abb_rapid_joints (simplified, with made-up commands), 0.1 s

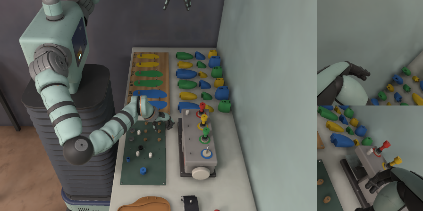R joints 31 63 -49 122 55 -70 65, 417 -213 975, 0 -1 -100, 94 35 0, 39, tips 13 14 104, 20 65 106, 6 65 105. L joints 112 66 -75 106 118 -100 97, 472 143 1347, 0 0 -100, -100 0 0, 81, tips 13 10 103, 18 -89 104, 3 -90 105. Torso joints 378. Base. Camera 411 -997 1873, -1 72 -70, 100 1 0
T_ROB_R: MoveAbsJ [30.7,62.7,-48.8,121.6,55.3,-69.6,64.8], v10, fine, tool0;
T_ROB_R: g_MoveTo 39.0;
T_ROB_R: Set_thumb [13.0,13.6,104.1];
T_ROB_R: Set_index [19.7,65.4,105.8];
T_ROB_R: Set_middle [5.8,65.0,105.1];
T_ROB_L: MoveAbsJ [111.8,65.8,-75.2,106.2,118.0,-100.5,97.3], v10, fine, tool0;
T_ROB_L: g_MoveTo 80.6;
T_ROB_L: Set_thumb [12.7,10.3,103.3];
T_ROB_L: Set_index [17.8,-89.0,104.3];
T_ROB_L: Set_middle [3.4,-89.5,105.3];
Set_torso [378.4];
Set_base [0.0,0.0,0.0];

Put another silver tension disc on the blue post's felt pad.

T_ROB_R: MoveAbsJ [22.8,57.9,-49.6,129.9,44.6,-85.1,86.1], v400, fine, tool0;
T_ROB_R: g_MoveTo 39.1;
T_ROB_R: Set_thumb [13.1,13.5,104.1];
T_ROB_R: Set_index [19.6,65.4,105.9];
T_ROB_R: Set_middle [5.8,65.2,105.1];
T_ROB_L: MoveAbsJ [111.9,65.9,-75.2,106.2,118.0,-100.5,97.4], v10, fine, tool0;
Set_base [0.0,0.1,0.0];
